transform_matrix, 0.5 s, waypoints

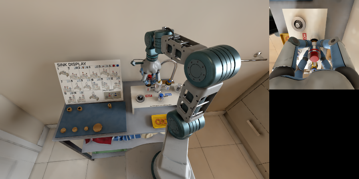R 511 24 213, 0 0 -100, 71 -71 0, 29, tips 0 -23 157, 24 0 157, 0 26 157, -25 0 157. Base. Head -5 50. Camera 17 156 723, 64 -6 -77, -9 -100 0
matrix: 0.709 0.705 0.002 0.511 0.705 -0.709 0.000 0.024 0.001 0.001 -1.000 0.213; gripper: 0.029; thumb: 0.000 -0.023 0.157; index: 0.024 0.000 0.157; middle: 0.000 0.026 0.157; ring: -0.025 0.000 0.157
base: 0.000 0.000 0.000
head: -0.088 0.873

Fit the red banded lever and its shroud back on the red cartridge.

matrix: 0.710 0.705 -0.001 0.511 0.705 -0.710 -0.004 0.025 -0.004 0.002 -1.000 0.203; gripper: 0.015; thumb: 0.000 -0.004 0.148; index: -0.005 0.002 0.140; middle: 0.000 -0.002 0.142; ring: 0.004 0.002 0.141
head: -0.083 0.868
